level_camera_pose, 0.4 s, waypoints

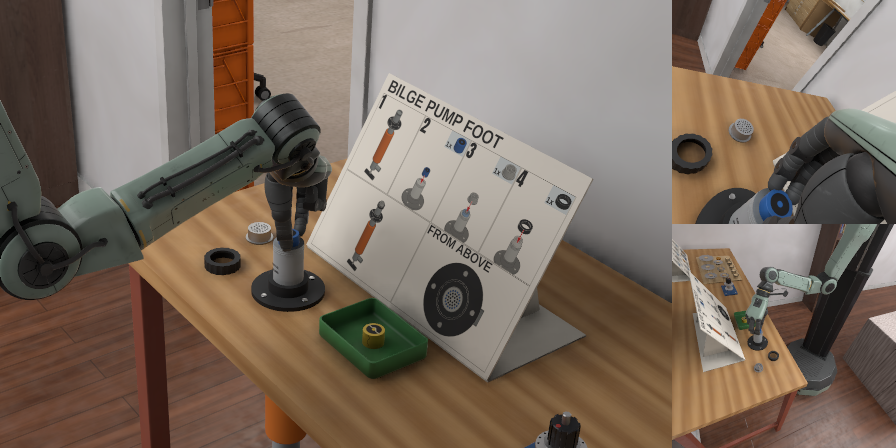R -41 813 1401, 1 100 4, 17 -4 98, 23, tips 19 35 149, 31 77 150, 8 77 149, -13 52 68. Base. Camera 918, 2 50 87, 100 -3 0
R490703600501600504517496598023t500500500i500500500m500500500r500500500 B500500500

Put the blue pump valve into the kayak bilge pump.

R490704600500600504517496599025t500499500i500501500m500501500r500498500
